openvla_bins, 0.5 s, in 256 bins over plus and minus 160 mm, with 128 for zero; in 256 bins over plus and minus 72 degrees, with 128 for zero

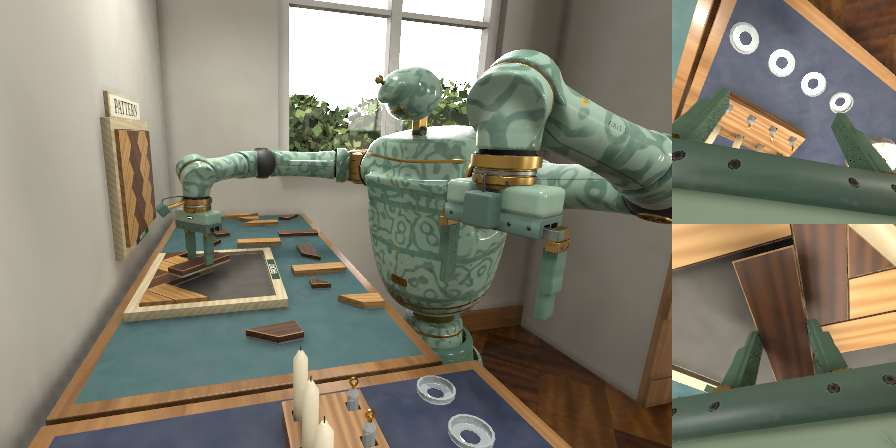R -339 84 933, -3 97 22, -87 -13 47, 49. L 178 73 432, -2 97 23, 58 20 -79, 110. Base. Camera 378, 3 -97 -23

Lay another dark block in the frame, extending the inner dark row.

126 144 129 128 128 128 90 128 128 128 128 128 128 255 128 128 128
